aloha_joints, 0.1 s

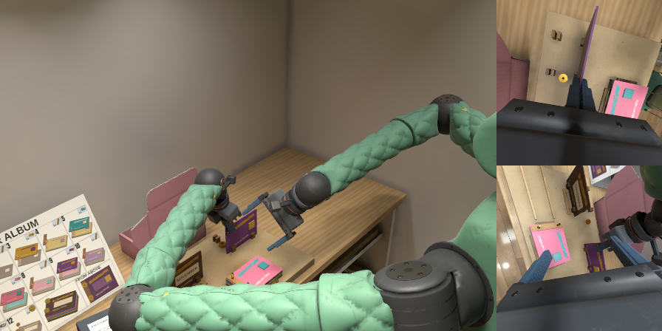R joints 90 21 -100 118 -134 56 -3, 675 199 1027, 47 51 -72, 73 23 64, 110. L joints 68 48 -73 98 -96 74 -26, 829 212 937, 11 -33 -94, -95 -30 0, 3. Torso joints 717. Camera -368 818 1942, 75 -42 -51, -50 -87 -2
[1.189, 0.842, -1.279, 1.718, -1.681, 1.285, -0.456, 0.02, 1.573, 0.369, -1.741, 2.053, -2.344, 0.985, -0.047, 1.00, 0.717]

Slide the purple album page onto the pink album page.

[1.192, 0.843, -1.277, 1.720, -1.679, 1.289, -0.454, 0.00, 1.573, 0.369, -1.741, 2.053, -2.344, 0.985, -0.047, 1.00, 0.717]
